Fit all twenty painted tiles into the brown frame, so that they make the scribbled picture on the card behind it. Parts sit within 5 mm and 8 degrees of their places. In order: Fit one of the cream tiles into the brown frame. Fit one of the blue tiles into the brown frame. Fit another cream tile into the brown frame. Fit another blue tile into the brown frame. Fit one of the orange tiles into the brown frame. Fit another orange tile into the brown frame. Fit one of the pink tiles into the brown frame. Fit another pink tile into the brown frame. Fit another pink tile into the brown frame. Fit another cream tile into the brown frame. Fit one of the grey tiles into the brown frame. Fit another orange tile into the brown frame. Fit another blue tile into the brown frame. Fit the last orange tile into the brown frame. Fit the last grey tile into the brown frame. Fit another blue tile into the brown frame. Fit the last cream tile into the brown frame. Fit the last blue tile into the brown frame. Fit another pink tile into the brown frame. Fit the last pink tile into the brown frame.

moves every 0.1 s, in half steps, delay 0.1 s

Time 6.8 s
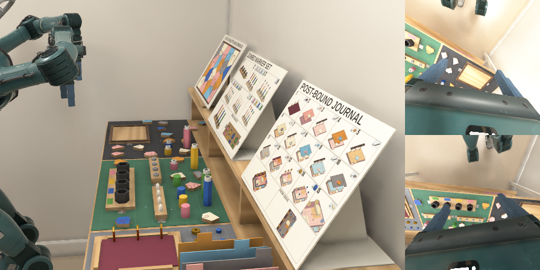C518 R388594612499600499453500588110e406551540 L373587690501600499452501588110e316544738

hold
B501499499
B503496495
B507491489
B510486483
B513482478
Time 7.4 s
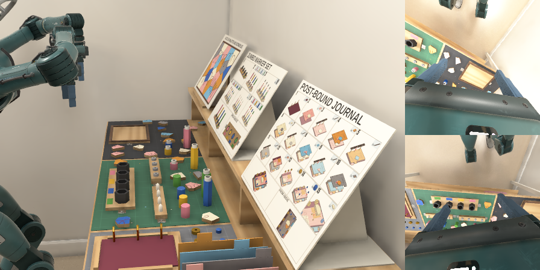C518 R391594608500600499455500590110e407550538 L378587687501600499454501589110e320544736

B516479474
B518476470
B520472466
B522469463
B524467460
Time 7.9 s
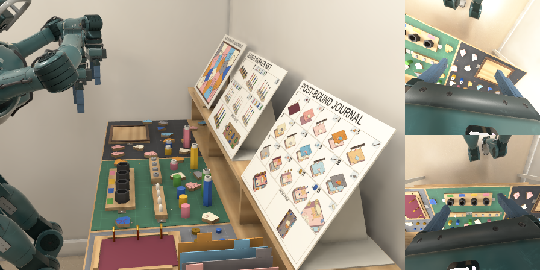C518 R404594590499600499466500594110e412551520 L400587670501600499465501594110e347544726

B525465457
B526463455
B527462454
B527462454
B527462454
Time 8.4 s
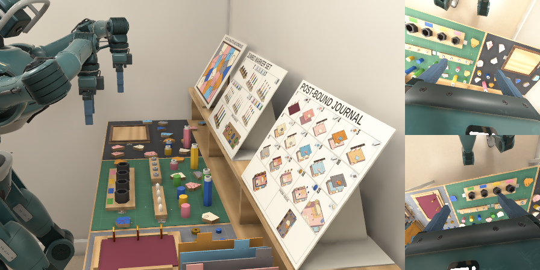C518 R420594561499600500482500598110e415551491 L430587640500600499481501598110e386544705

B526463456
B525464457
B524466459
B523468461
B522471464
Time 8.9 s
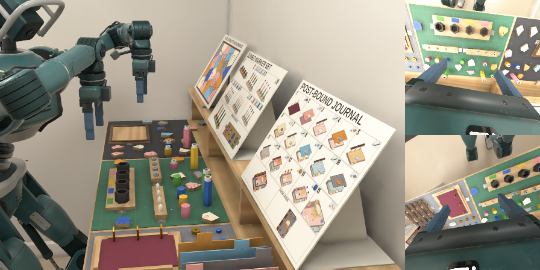C518 R431594529499600500499500600110e414551461 L453587606500600499498501600110e421544677

B519474468
B517477472
B514481477
B511485482
B508489487
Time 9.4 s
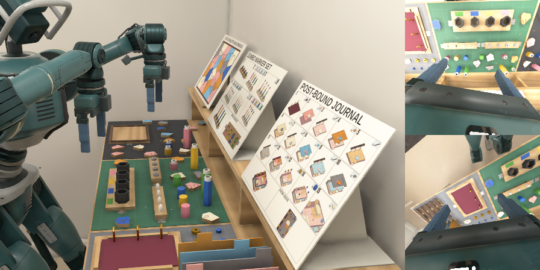C518 R435594508499600500510500599110e410551440 L466587581500600499509501600110e443544654

B505494492
hold
hold
hold
hold
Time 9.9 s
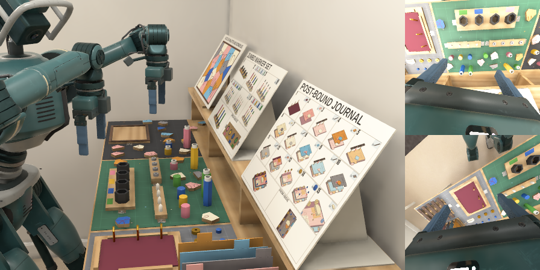C518 R435594505499600500512500599110e409551436 L467587577500600499511501599110e448544649

hold
hold
R500500498 L500500500500500500460
R499500490 L507506495500496500460
R497500475 L516514486500492500460
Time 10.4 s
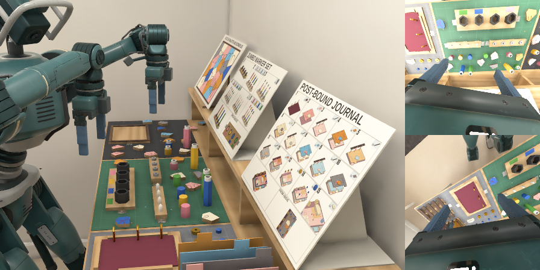C518 R435594504499600500512500599110e409551436 L468587577500600499511501599101e448544649

R497500445 L530536471500482500463
R494500417 L541560461500474500500
R492500400 L548574453500472500500
R491500396498500498500 L550578452500470498500
R492500398 L552582452500468498500
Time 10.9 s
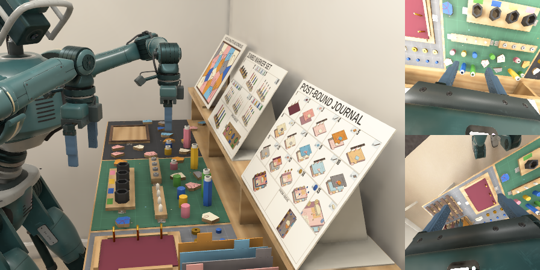C518 R434594484499600500512500599110e394558427 L478601568500600499490501599060e453549640

R493500408 L552580452500470500500e523530440
R494500437 L552582452500470500500
R496500465 L552580452498468498500
R500498486 L552582452498468498500
L552580452500470498500
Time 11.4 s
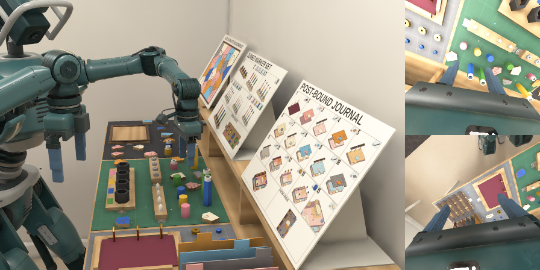C518 R432594467500600500512500599110e377565423 L493624555500600500460500592060e460559624

L552582450500470498500
L552580452498470498500
L546580457498472498500
L539578464500478498500
L525558477500486498500
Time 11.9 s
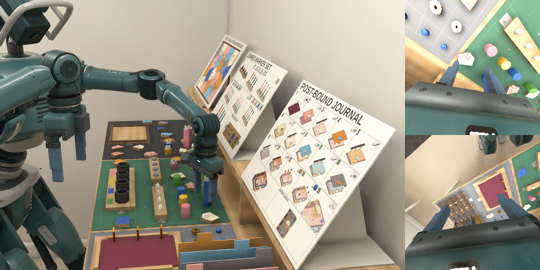C518 R432593467500600500512500599110e377565423 L506646542500600500437500577060e461574602

L511534489
L504514497498498498500
L502504498
hold
hold
L500512500
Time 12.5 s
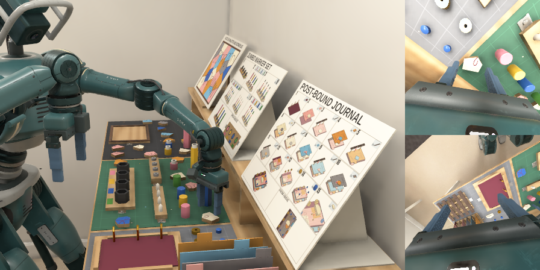C518 R432594467500600500512500599110e378565423 L509653540501600500433501574060e458581593

L498524500500498502500
L498526500
L498522500
L500516500
L500512500
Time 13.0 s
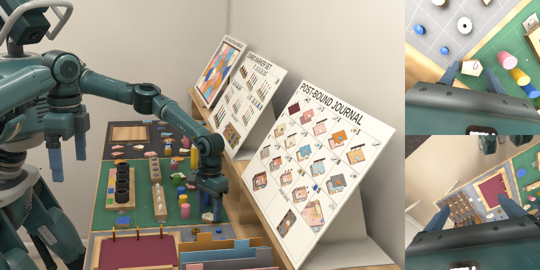C518 R432594466500600500512500599110e378565423 L508658540500600500433500574060e457584592

L502508500
hold
hold
L498500500500500500493
hold
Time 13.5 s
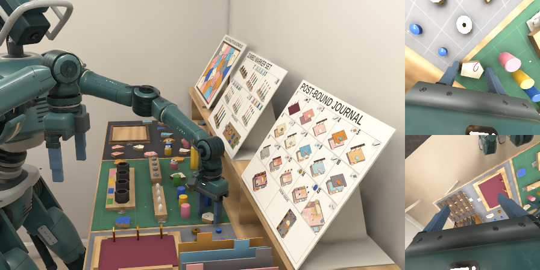C518 R432594467500600500512500599110e378565423 L509660540500600500432500574060e457585591

L500500500500500500493
hold
L500500500500500500493
hold
L500498500500500500493
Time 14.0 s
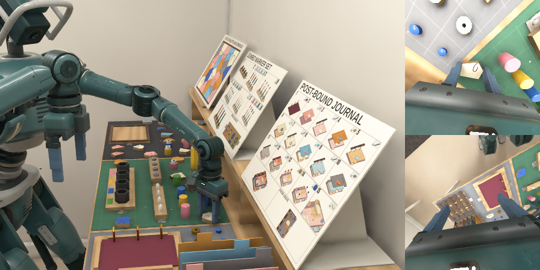C518 R432594467500600500512500599110e378565423 L508660540500600500432500574047e457585591

L500492500
L500486500
L502480500
L500476500
L500476500
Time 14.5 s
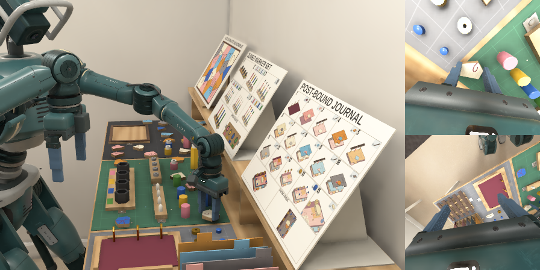C518 R432594467500600500512500599110e378565423 L509657540500600500433500574047e457583592

L500480500
L500488500
L500496500
hold
hold
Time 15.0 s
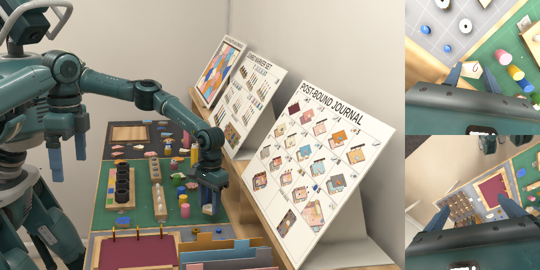C518 R432594467500600500512500599110e378565423 L508653540500600500433500574047e458581593

L498492504
L495478507500498500500
L494450517500494500500
L489426527500490500500
R500500500 L481422540500486500500
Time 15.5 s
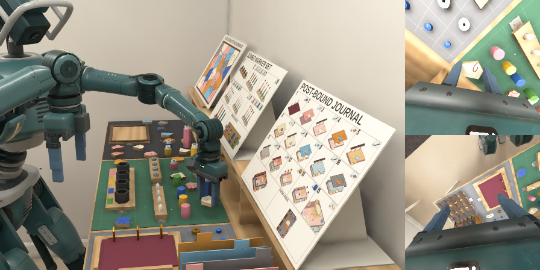C518 R432594466500600500512500599110e378565423 L507645543500600500430500572047e460577598

L474432551500484502500
L465456568500476502500
L458482583502470502500e494464600
L454496595502468502500e487474603
L452500599500466502500
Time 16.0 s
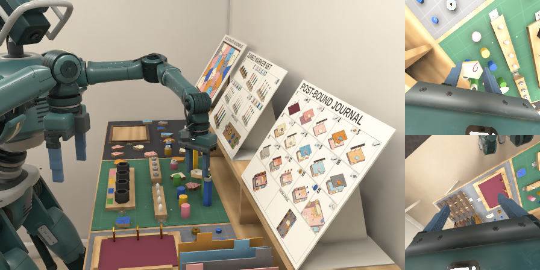C518 R432594466500600500512500599110e377565423 L498632561500600500416501555047e461564622

L452502599500466502500
L452504597502466500500
L452508597502466500500
L452510597500466502500
L452512599500466502500
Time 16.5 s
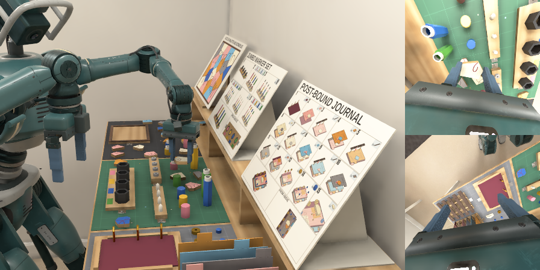C518 R432594466500600500512500599110e377565423 L484633587501600499403501526047e452562650

L452512597502466500500e437504585
L452512597502466500500e432504576
L452514597502468502500e424512575
L454514595500468502500e417516570
L454512595500466500500
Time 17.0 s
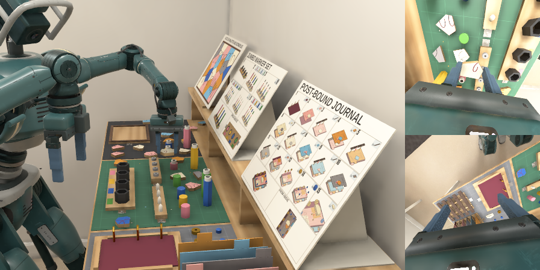C518 R432593466500600500512500599110e377565423 L471636614500600499400500494047e433564673

L452512595502466500500
L452512595502468500500
L454512597500468502500
L454512597500466502500
L452512595502466500500
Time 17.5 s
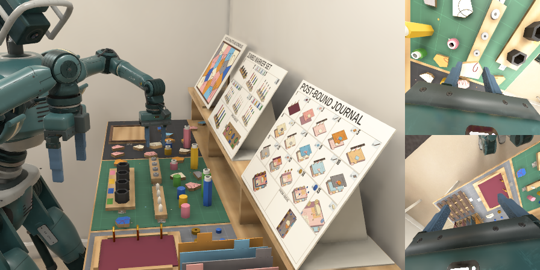C518 R432594466500600500512500599110e377564423 L458640641500600499407500462047e405570689

L452512595502468500500e392530511
L454510595502468500500e399530502
L454510595502466500500e406526495
L452512595500466500500e411518489
L452514597500468500500e421518484
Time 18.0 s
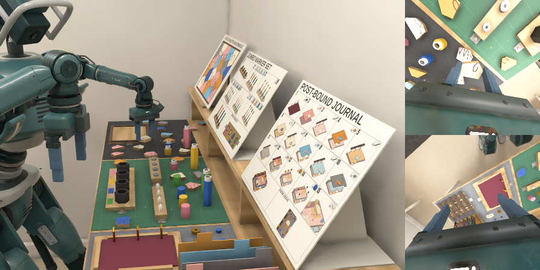C518 R432594467500600500512500599110e377565423 L444643667501600500424500435047e375578691

L454512595502468500500e433512484
L454512595502466500500e446510483
L454512595502466502500e454510484
L454512595502468500500e463508485
L454512595500468500500e471504488
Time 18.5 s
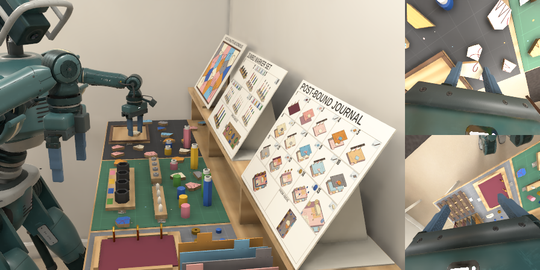C518 R432593466500600500512500599110e378565423 L430646694500600500449500414047e357582686

L454512597500466500500e477508489
L454512595502466500500e485508492
L454512595502468500500e494502497
L452512595502468500500e500500500
L454510597502466500500e513504506
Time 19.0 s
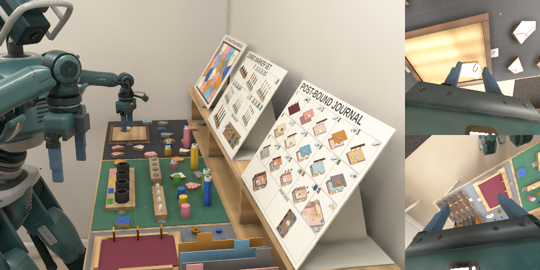C518 R432594466500600500512500599110e377565423 L417650720501600500478500402047e352584684

L454512597502466500500e521504509
L454512595502468500500e529502512
L459510590502470500500e537504513
L464508580502472502500e547506514
L475506555502482502500e535500508
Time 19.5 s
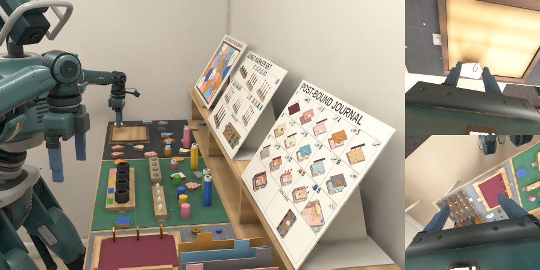C518 R432594466500600500512500599110e377565423 L404653746501600500510499400047e359585686

L486502531502490500500
L496500514
hold
hold
hold
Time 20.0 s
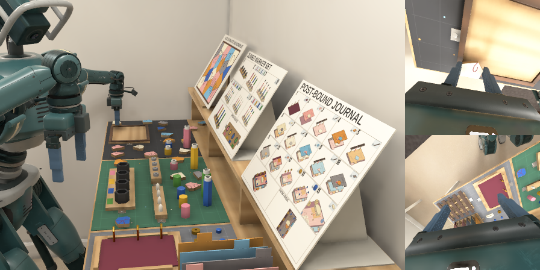C518 R432594466500600500512500599110e377565423 L401654752500600500517500401047e364585688

L496500500
L494502501
L496504501
L500506500
L500508500
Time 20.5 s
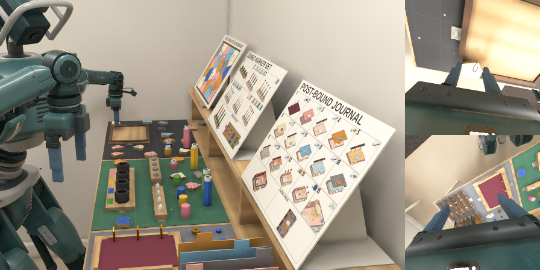C518 R432594466500600500512500599110e378565423 L400654752500600500517500401047e364585688

L500510500
L500510500
L500510500
L502510500
L502508500
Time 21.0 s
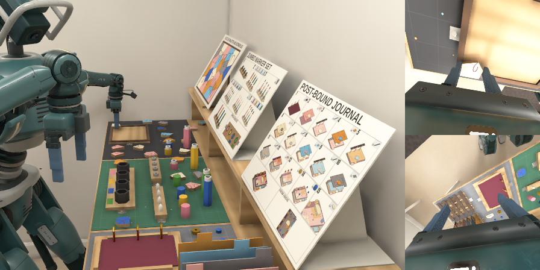C518 R432594466500600500512500599110e378565423 L400657752500600500517500401047e365586688

L500508500
L500510500
hold
hold
L498498498
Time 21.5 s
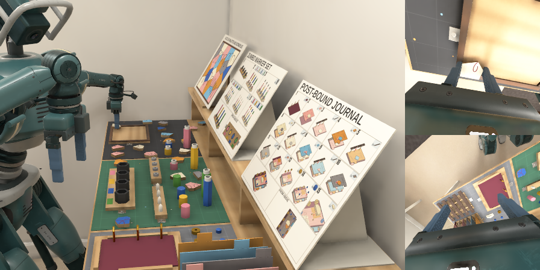C518 R432594466500600500512500599110e378565423 L400658752500600500516500401047e366586688

L498490498
L500480500
L500476500
L500486500
L500496500
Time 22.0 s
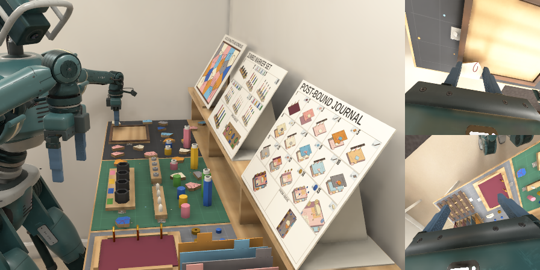C518 R432594466500600500512500599110e378565423 L400654752500600500516500401047e364584688

hold
hold
L500500500503500490500
L500502500504500482500
L500500502504500480500
L502500502504502482500
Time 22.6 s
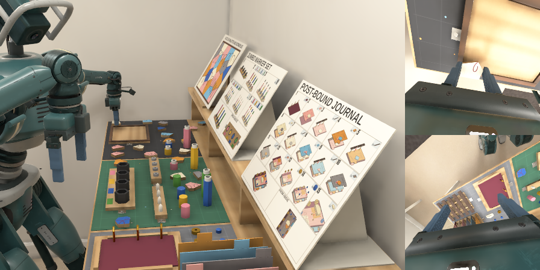C518 R432594466500600500512500599110e378565423 L400654752507600502517501401047e360585686

L500504500501502488500
L500506500
L500508500
L500508500e502510498
L500508500
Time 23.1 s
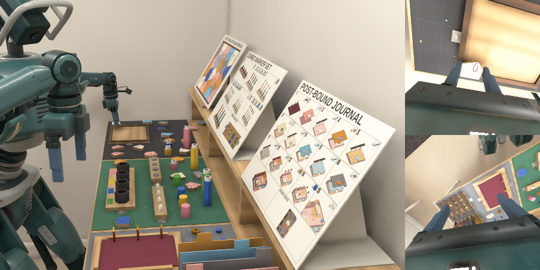C518 R432594466500600500512500599110e378565423 L400655752516599504516501401047e357587685

L500510500
L500510500
L500508500
L500506500
L500508500
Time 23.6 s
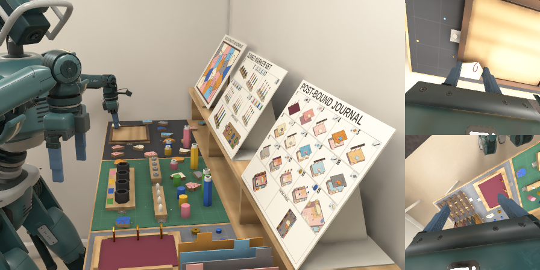C518 R432594466500600500512500599110e378565423 L400657752515599504516501401047e358589685

hold
hold
hold
L498498500
L498490500
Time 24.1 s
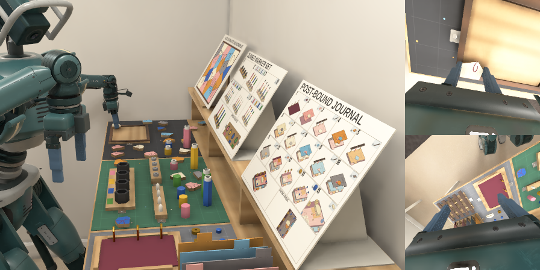C518 R432594466500600500512500599110e377565423 L400658752515599504516501401047e358589685

L500482500
L500478500
L500486500
hold
hold
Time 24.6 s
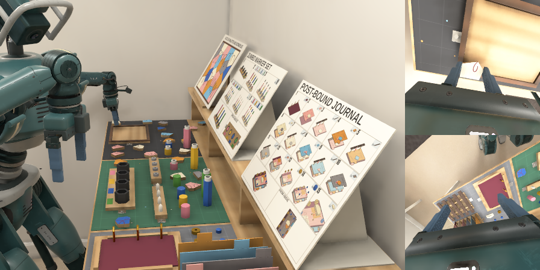C518 R432594466500600500512500599110e378565423 L400654752515599504516501401047e357587685

L498500500501498490500
L496500500502498482500
L498502500502500486500
L500506500
L500508500
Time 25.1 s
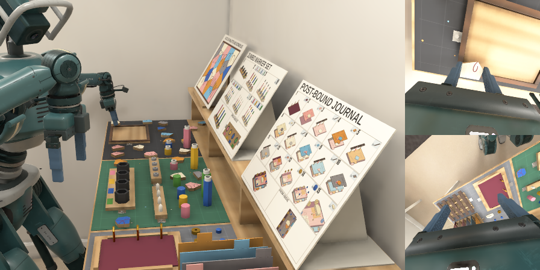C518 R432594466500600500512500599110e378565423 L399654752524597505517501401047e354589683

L500508500
L500508500
L500510500
L500510500
L500508500
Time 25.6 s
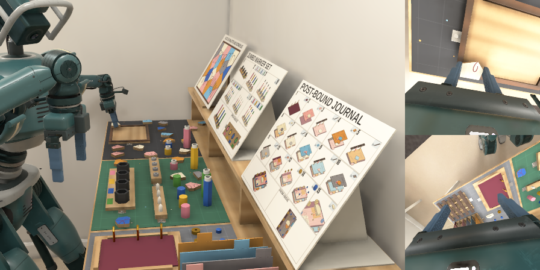C518 R432594466500600500512500599110e378565423 L399656752524597505517501401047e354590683

L500506500
hold
L500506500
hold
hold
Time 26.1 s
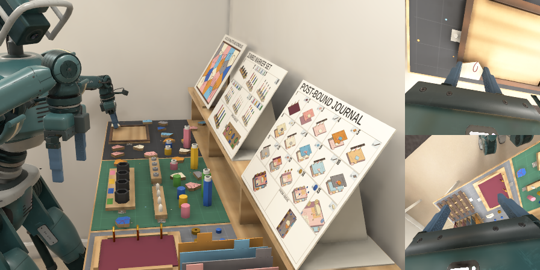C518 R432594466500600500512500599110e378565423 L399657752524597505516501401047e355591683

L500498500
L500490500
L500482500
L500480500e498500500
L500488500
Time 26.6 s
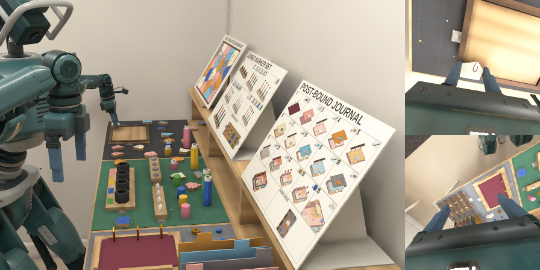C518 R432594466500600500512500599110e377565423 L399655752524597505517501401047e354590683

L500496500
hold
hold
L508500501498500498500
L516502502499500496500
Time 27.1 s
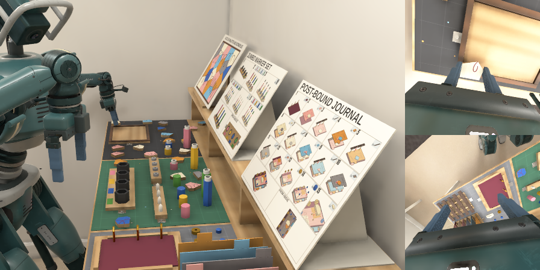C518 R432594466500600500512500599110e378565423 L400654752524597505517501401047e354590683

L514504502
L506506501
L500508500
L498508500
L500510500
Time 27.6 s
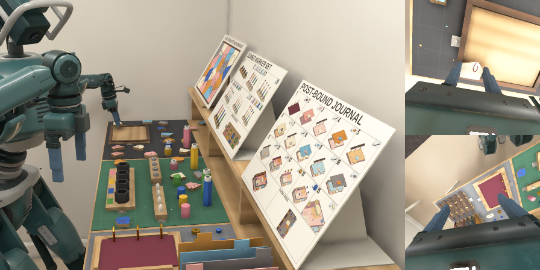C518 R432594466500600500512500599110e378565423 L402655752526596504517500401047e355591683

L500510500
L500508500
L500508500
L500506500
L500504500
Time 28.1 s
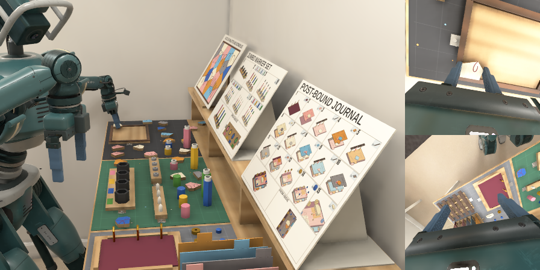C518 R432594466500600500512500599110e378565423 L402658752526596504517500401047e356592683

hold
hold
hold
L500500500500500500510
L500500500500500500508
hold
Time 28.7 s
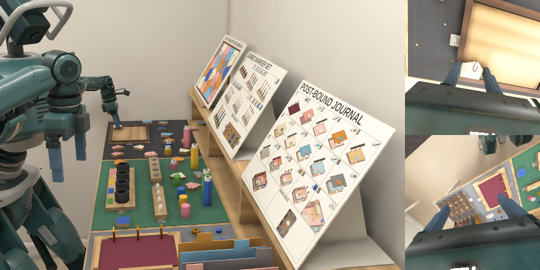C518 R432594466500600500512500599110e378565423 L402658752526596504517500401054e356592683

hold
hold
hold
L500492500
L500482498
L506476487
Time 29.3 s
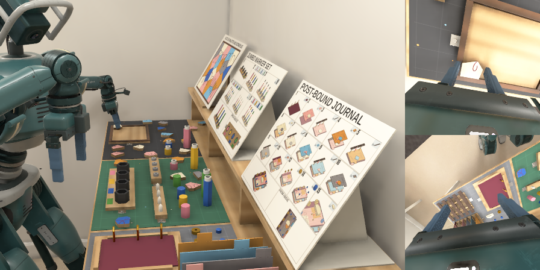C518 R432594467500600500512500599110e378565423 L402657752526596504517500401055e356592683

L514478471
L527484443500500502500
L539490416500500504500e458502479
L546492405
L546492401498500502500
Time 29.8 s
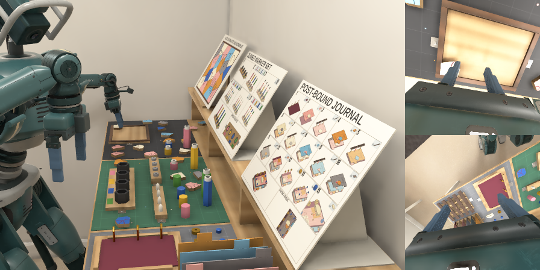C518 R432593466500600500512500599110e378565423 L409652738524597505517501401055e348590680

L544492401498500504500e479494489
L544492401498500504500e489496495
L542492400498500504500e494496497
L542492400498502504500e502496502
L542492400e507498505
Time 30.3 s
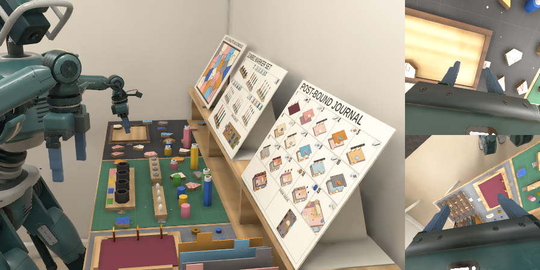C518 R432593466500600500512500599110e378565423 L421649710521598504517500401055e342588677

L540492400500500504500e513496510
L536492402e524492515
L536490400498500504500e530496518
L534490399498500504500e538498521
L534490399e545494524
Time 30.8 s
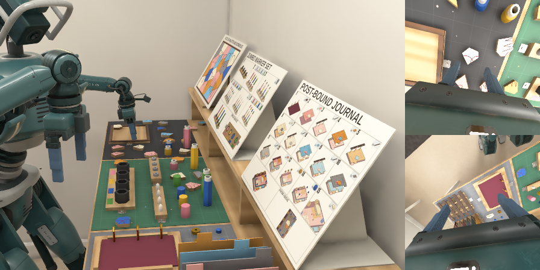C518 R432593466500600500512500599110e378565423 L433647683517598503516500401055e347587680

L531492399498500504500e557492527
L529492399e571492527
L529492397500500504500e583486530
L525490396500500504500
L523492398500500504500e618454523
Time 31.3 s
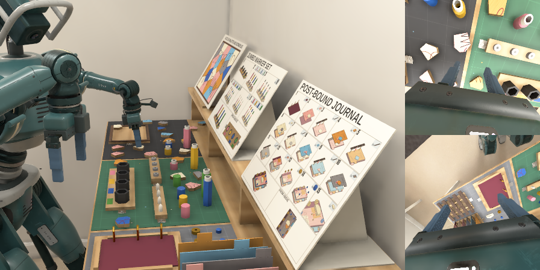C518 R432593467500600500512500599110e378565423 L441644654514599503516501401055e365584688

L521496396498500504500e631444514
L519500392498500504500
L517500393498498504500
L515498393498498504500
L513498395498500504500
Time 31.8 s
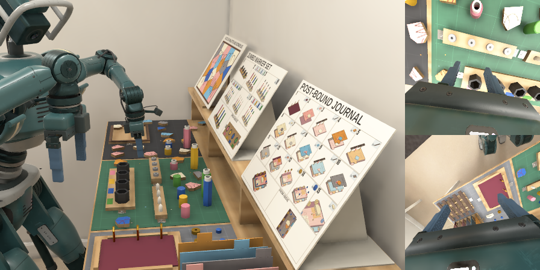C518 R432594467500600500512500599110e377565423 L447644625510599502517501401055e403571689

L511498395
L509500392498500504500
L507500394e608482406
L507498394500500504500
L505498394
